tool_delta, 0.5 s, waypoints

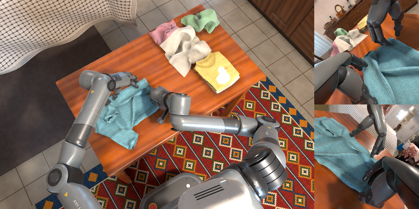R -6 1044 404, 0 100 1, -64 -1 77, 26, tips 17 26 123, 25 68 124, 6 68 124, -15 68 121. L -152 1037 465, 0 100 0, -82 0 -57, 96, tips 17 11 122, 29 -103 125, 6 -105 125, -18 -105 121. Base. Camera 1834, -1 93 36, 100 1 0

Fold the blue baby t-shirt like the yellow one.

R500500501t500501500i500500500m500500500r500500500 L500500506500500500499t500500501i500499500m500500500r500500500
